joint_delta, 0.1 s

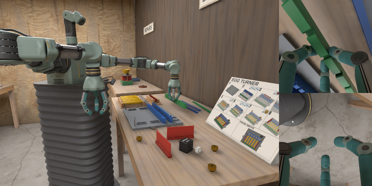R joints 109 67 -106 136 -116 104 -81, 340 -297 164, 0 0 -100, 43 -90 0, 37, tips 0 -26 146, 23 13 147, -23 13 147. L joints 82 40 -87 63 -127 103 21, 606 348 71, 0 0 -100, 86 51 0, 21, tips 0 15 147, 17 -11 148, -17 -11 148. Torso joints 410. Base. Camera 728 -919 387, -29 93 -21, 96 29 -2

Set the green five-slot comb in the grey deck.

R500500500500500500500499i500500500m500500500 L501499500501501502501485t500482491i492513495m508513495
